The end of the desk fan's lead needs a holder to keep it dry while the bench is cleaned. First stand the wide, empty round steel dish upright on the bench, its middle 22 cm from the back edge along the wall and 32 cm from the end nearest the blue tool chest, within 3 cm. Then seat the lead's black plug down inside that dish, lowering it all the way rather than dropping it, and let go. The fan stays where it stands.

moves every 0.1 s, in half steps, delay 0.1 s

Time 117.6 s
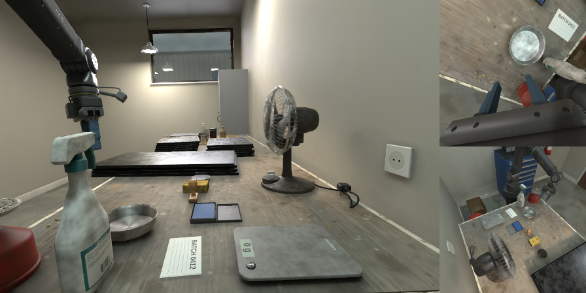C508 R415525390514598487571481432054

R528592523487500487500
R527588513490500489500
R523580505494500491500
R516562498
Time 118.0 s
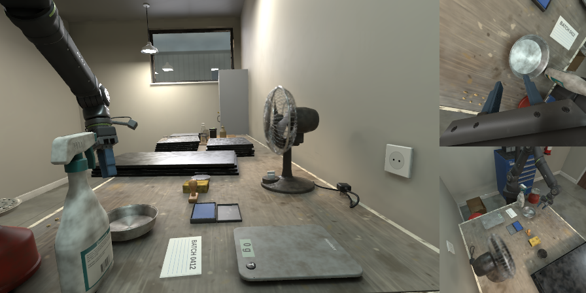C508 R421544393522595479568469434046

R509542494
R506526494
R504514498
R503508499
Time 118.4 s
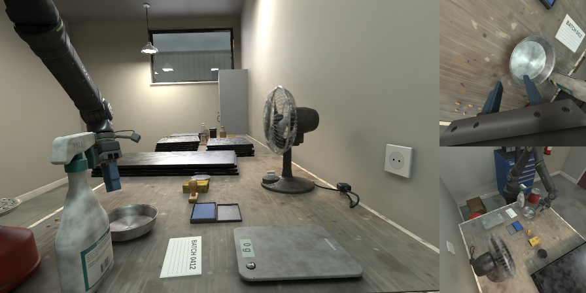C508 R423551392522595479568469434046

R501504498
hold
hold
R500502500
R502520497
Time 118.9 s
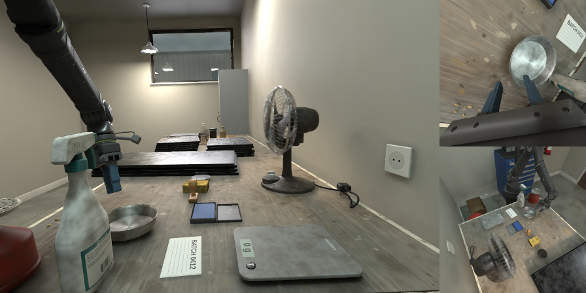C508 R423552392522595479568469434046

R505540492
R510556488
R513560487
R512552489
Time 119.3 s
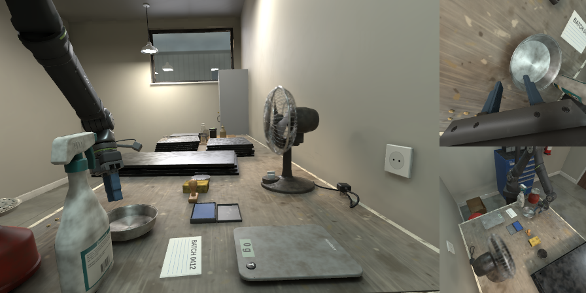C508 R424561390522595479568469434046

R508536491
R503516495
R501506498
hold
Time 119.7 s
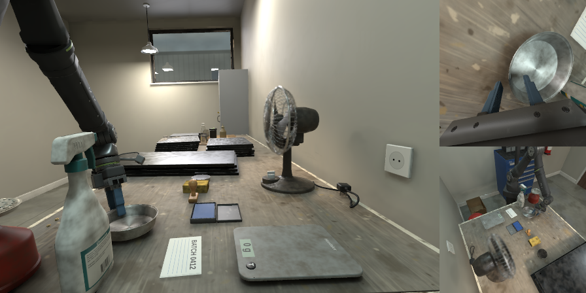C508 R426567388522595479568469434046

hold
R500500500500500500460
R500500500500500500460
R500500500500500500460
hold
R499500502500500500471
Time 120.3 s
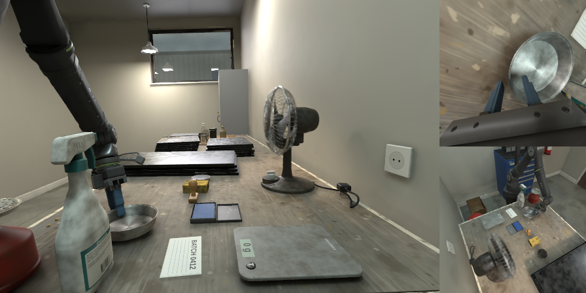C508 R426567388522595479568469434018

hold
R500500500
hold
hold
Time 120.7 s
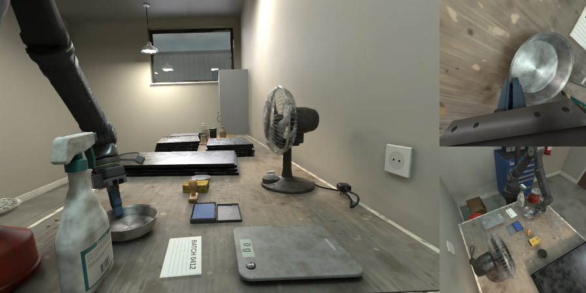C508 R426567388523595478568468434004

hold
R499488502
R499474502
R501458498
R500452500498500499500
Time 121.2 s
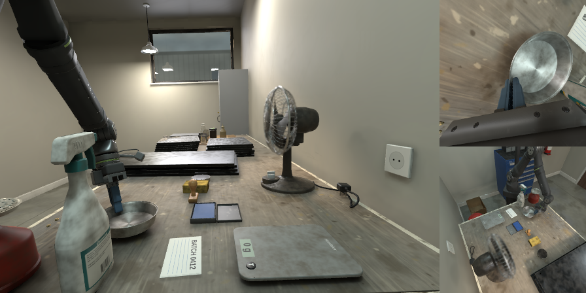C508 R426562389522595479569470434004

R500460500
R500470500
hold
R500494500
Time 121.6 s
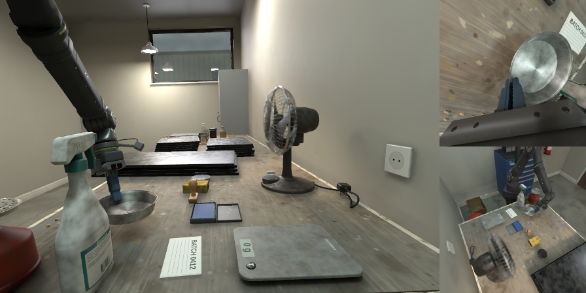C508 R426556389522595479568470434004

hold
hold
R518486502
R540472504498498499500
R568470508498494499500
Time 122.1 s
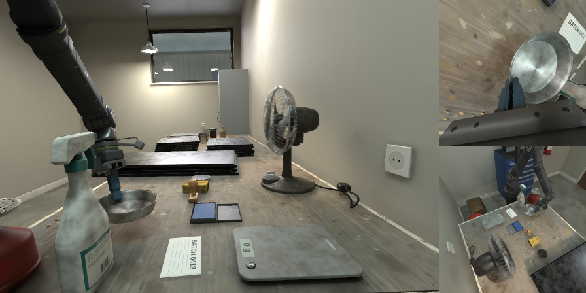C508 R427555389522595479568470434004

R588476512499490497500
R603484514499488497500
R607490515498486496500
R612496515498484496500
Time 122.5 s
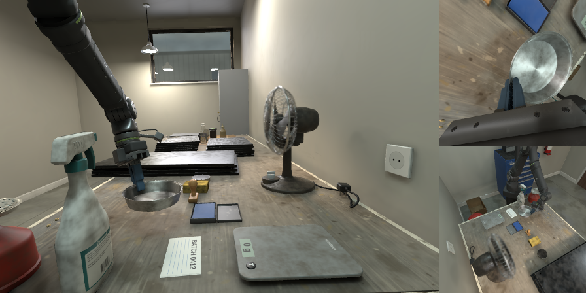C508 R448550391524595481573469440004

R612498515499482497500
R610498514499482497500
R610498514499480497500
R613500516498480496500
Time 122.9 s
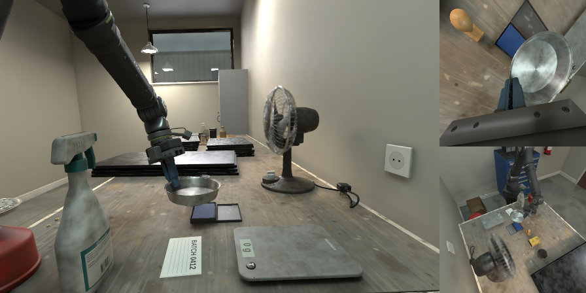C508 R472550394527595484581468450004

R611498517498480496500
R611498517499480497500
R612498515499480497500
R612498515500482496500
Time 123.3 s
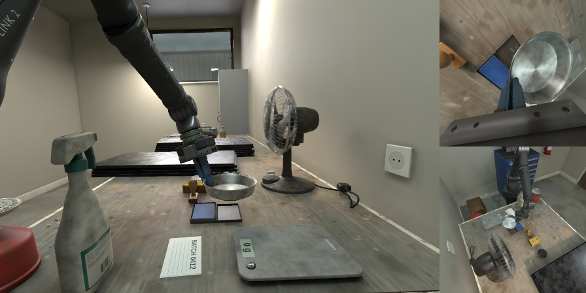C508 R496550398530595487587468463004

R612498515500484496500
R609498516499486497500
R609502516499488497500
R609512516499490497500
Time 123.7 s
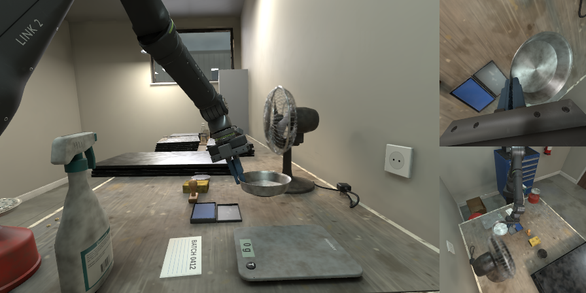C508 R517550400532594491590467473004

R603526514499494497500
R579550511
R549564508
R526560505
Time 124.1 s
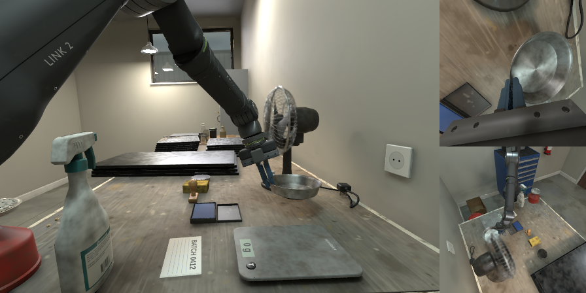C508 R539558403533594492591466477004

R509544504
R499528502
R497518501
hold
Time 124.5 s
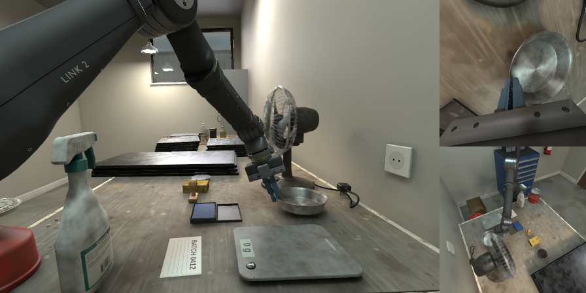C508 R541567403533594492591466477004

R500500500
hold
hold
R500500500501500498526
hold
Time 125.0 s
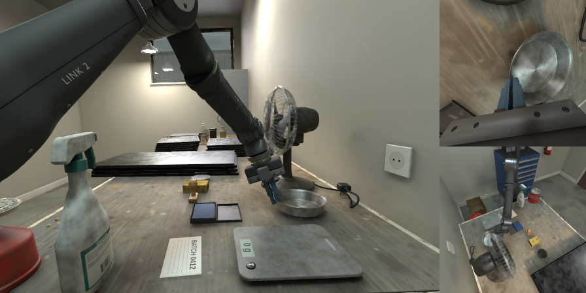C508 R541567403533594492591466477004

hold
hold
hold
hold
hold
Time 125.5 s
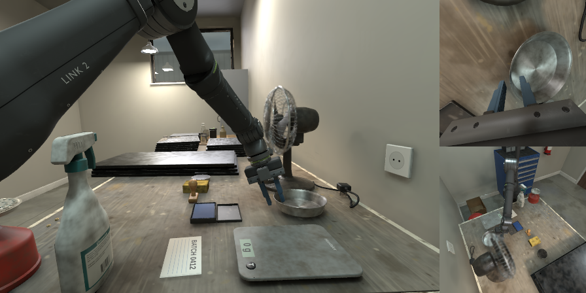C508 R541567403534594493591466477030

hold
R494482501
R491460503
R497436508504498500500
R515428510509498501507
R551448509519498500500
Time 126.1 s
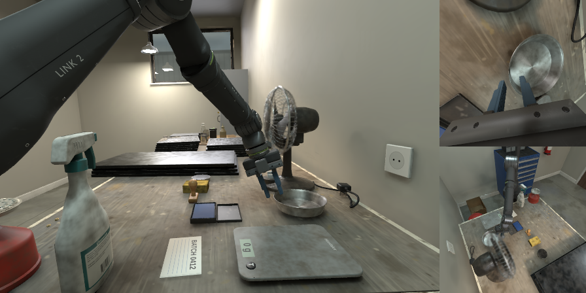C508 R540557404534594495591466477030

R581480512528496501512
R593494510534494503500
R585496512535494501505
R581496512536496499500
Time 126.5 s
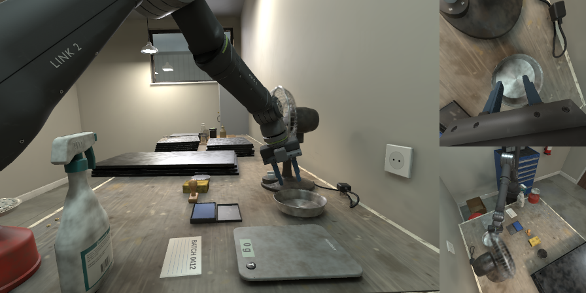C508 R557552407532593516592473473047

R580496513538494501500
R578494512538494501500
R579494511536496499500
R583494511536496499500
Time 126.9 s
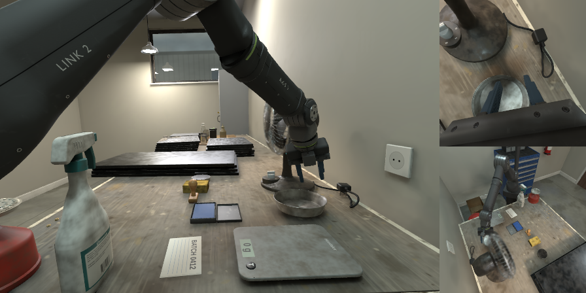C508 R574551409531586541593481470047

R589498513536494499500
R593502518533494500500
R592512524526496500500
R570522528516498501500
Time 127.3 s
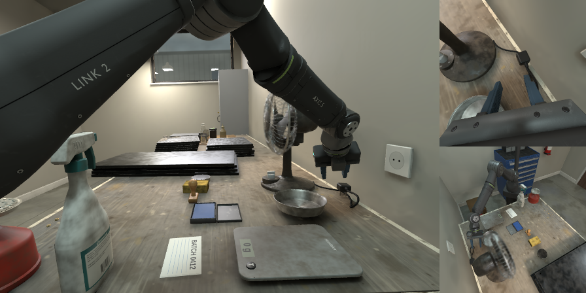C508 R594551413529573562595488470047

R544528528
R523524524
R511518516
R502510511
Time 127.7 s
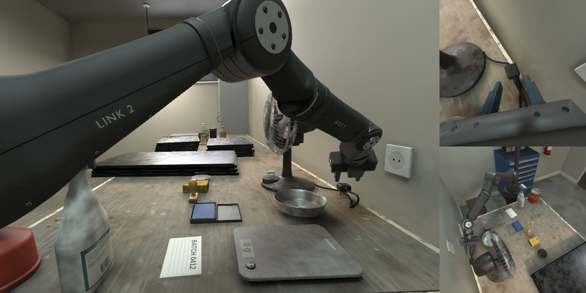C508 R602555418528570565595490470047

R501506506
hold
hold
hold
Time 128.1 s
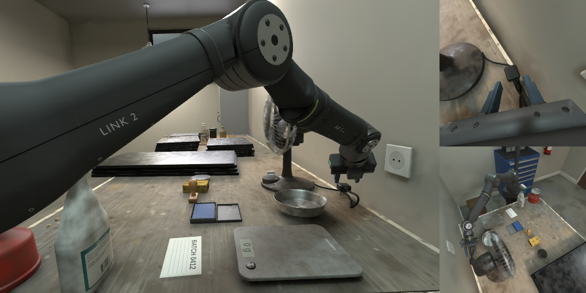C508 R603557419528570565595490470047

R502512511500502500500
R505524522500504500500
R508534529
R513538532500502500500
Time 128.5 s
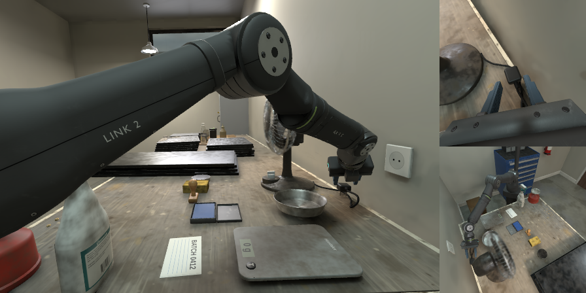C508 R603560422529570565594490468047

R512534529500502500500
R509524523
R508518517
R507514514
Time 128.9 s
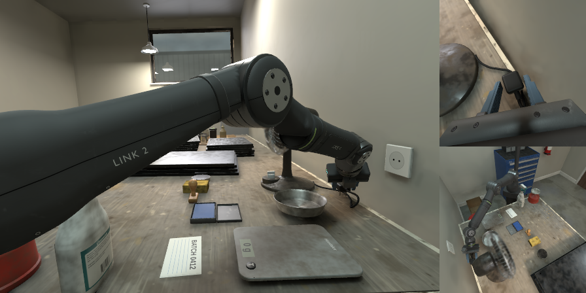C508 R606567428530570564594490467047

R503510509
hold
hold
hold
R500500500500500500460
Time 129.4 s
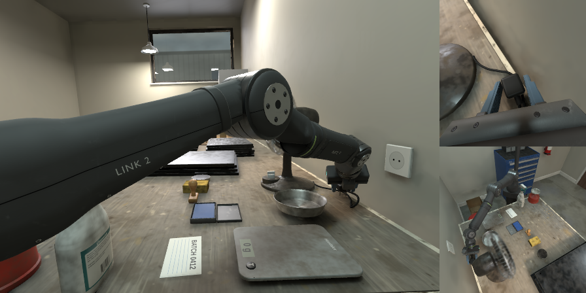C508 R606568429530570564594490467047

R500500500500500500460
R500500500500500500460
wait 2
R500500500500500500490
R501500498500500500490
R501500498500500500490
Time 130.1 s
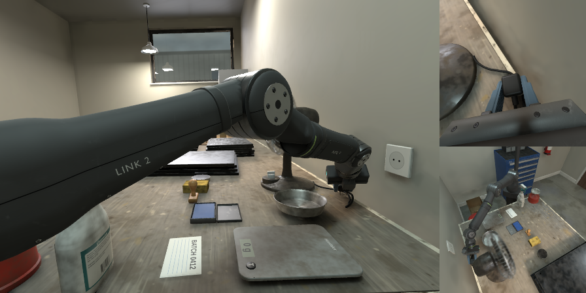C508 R606568429530570565594490468035

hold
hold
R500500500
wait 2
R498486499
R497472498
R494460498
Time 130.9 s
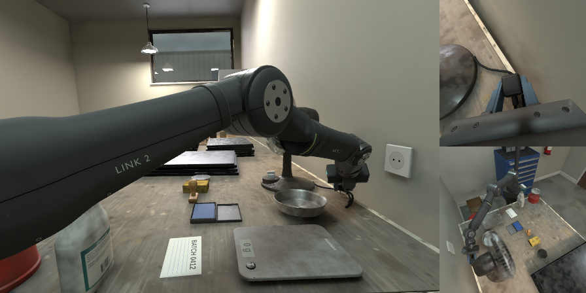C508 R606566429530570565594490468035

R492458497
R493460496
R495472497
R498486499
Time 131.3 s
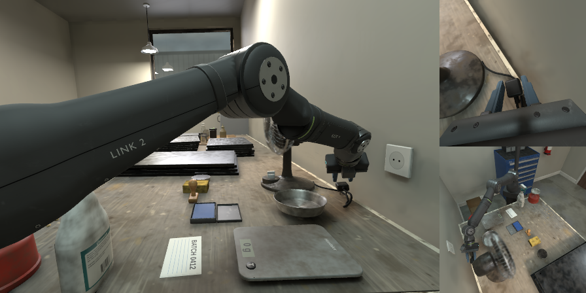C508 R605558428530570565594490467037

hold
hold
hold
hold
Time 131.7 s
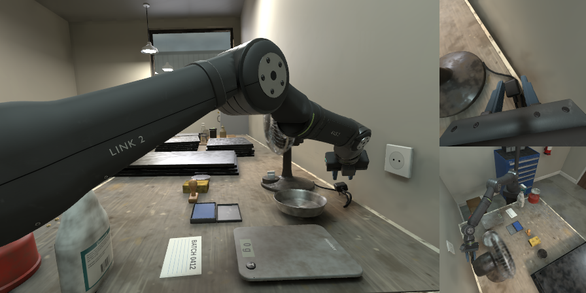C508 R605557428530570565594490468036

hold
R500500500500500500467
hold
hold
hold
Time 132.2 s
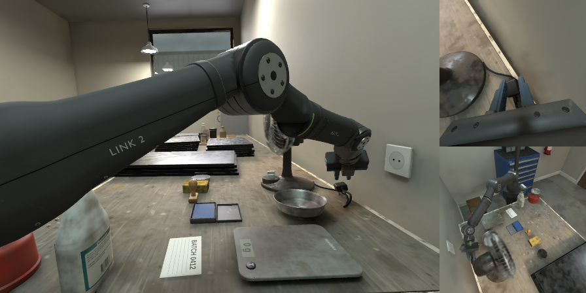C508 R605557428530570565594490468025

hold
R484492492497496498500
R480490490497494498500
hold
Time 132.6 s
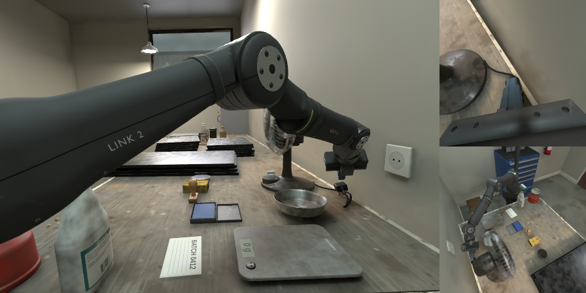C508 R603556427529571564595489469000

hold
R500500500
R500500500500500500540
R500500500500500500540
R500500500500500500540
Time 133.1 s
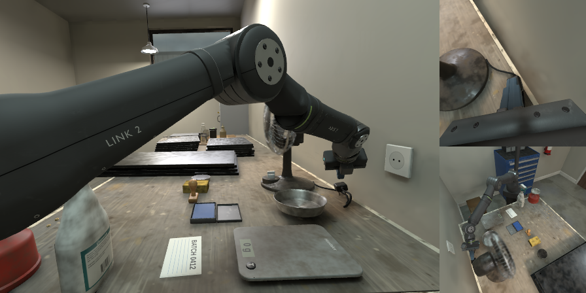C508 R602555427529571564595489470000

R500500500500500500540
R500500500500500500520
hold
R500506504499498497500
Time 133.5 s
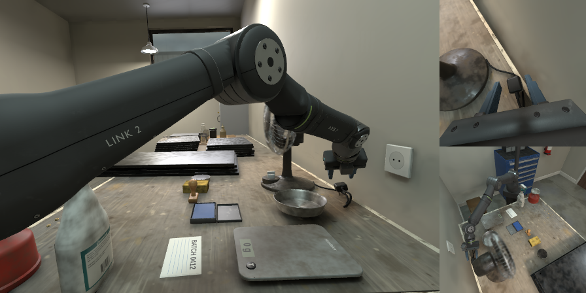C508 R602555427529571564595489470052

R499518513495492492500
R499532521493486488500
R505540515493488488500
R508544505495492492500
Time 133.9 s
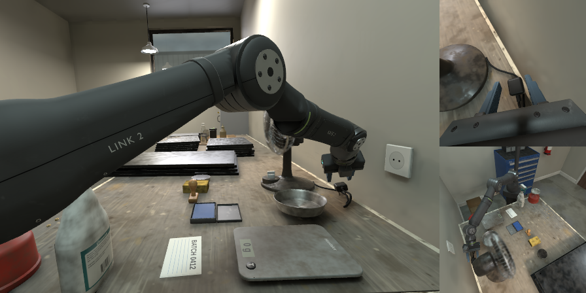C508 R602559430529571564596483476052

R509536501
R507526500
hold
R501502498
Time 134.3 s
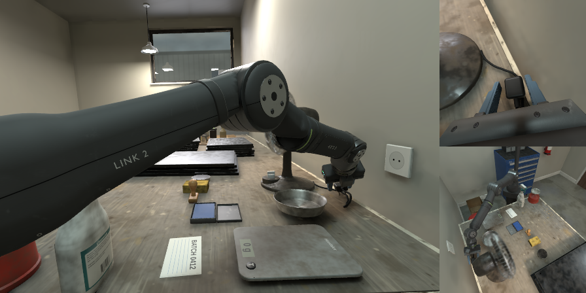C508 R604568430529572563596479480052

hold
hold
R500500500500500500460
R500500500500500500460
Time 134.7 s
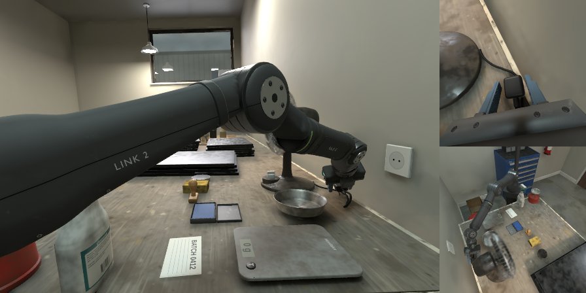C508 R604567430529572563596479480052

R500500500500500500460
R500500500500500500461
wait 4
R498486499
R497472498
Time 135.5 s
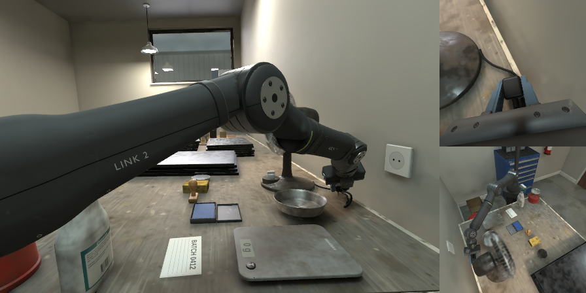C508 R604568430529572563596479480035

R495458497
R492458497500500500500
R492460497
R495474497
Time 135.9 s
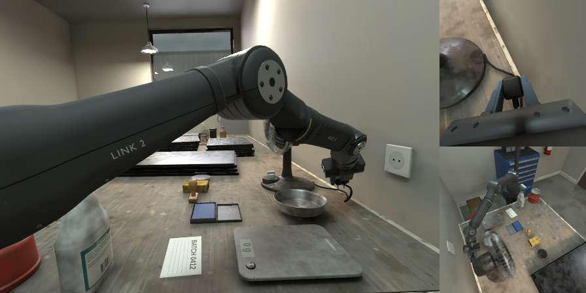C508 R603560430529571564596479480035

R499486497
hold
R500498500
hold
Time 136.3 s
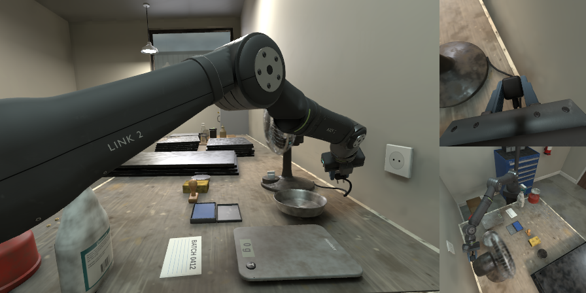C508 R602556429529572564596479480035

R497498498
R483492489496494500500
R467484481492488497500
R455484473485480497500
R450490470481474497500
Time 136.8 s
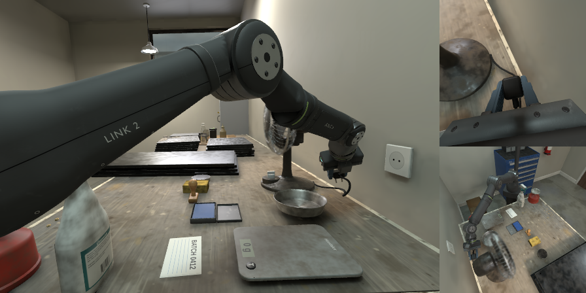C508 R598555427527573563596478484035

R453494470478470498500
R456498472478470498500
R460502474478470498500
R461502475479470496500
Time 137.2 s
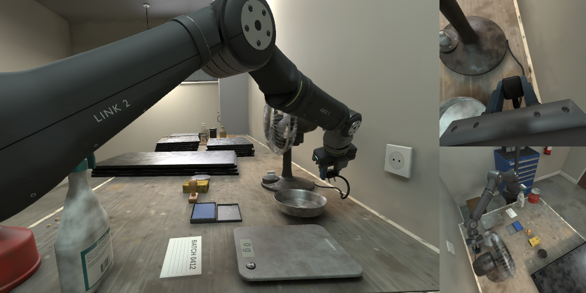C508 R587553420515582555596475511035

R463504476479470496500
R465500477479470496500
R464500474478470498500
R464502474478470498500
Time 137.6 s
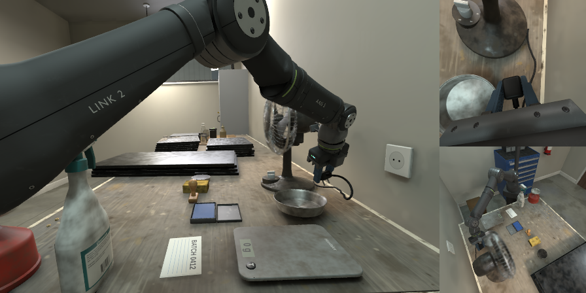C508 R579554415507590544590475537035

R466502476478470498500
R466502476478470498500
R465500473479470496500
R465500473479472496500
